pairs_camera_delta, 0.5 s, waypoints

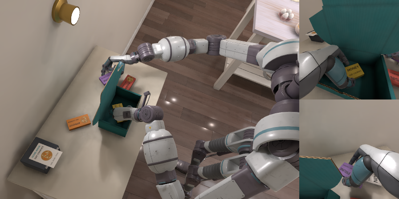R -231 -131 1277, -50 84 19, -84 -53 15, 35, tips 24 19 153, 21 93 155, 9 56 78. L -160 66 1208, -26 2 96, 96 -13 26, 37, tips 21 -19 153, 22 -97 155, 9 -56 78. Base. Camera 1112, 20 -51 -84

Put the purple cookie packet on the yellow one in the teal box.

R: position x=+118 y=+13 z=-19 rotation rx=-2.3 ry=+14.3 rz=+13.3 grip=-15 thumb thumb_x=+0 thumb_y=+14 thumb_z=-2 index index_x=+2 index_y=-14 index_z=-2 middle middle_x=+0 middle_y=-1 middle_z=+1 | L: position x=+11 y=+0 z=-81 rotation rx=+6.7 ry=+2.8 rz=-7.8 grip=+27 thumb thumb_x=+0 thumb_y=+19 thumb_z=+0 index index_x=+0 index_y=-20 index_z=+0 middle middle_x=+0 middle_y=+1 middle_z=+13 | base forward=+0 left=+0 turn_left=+0.0
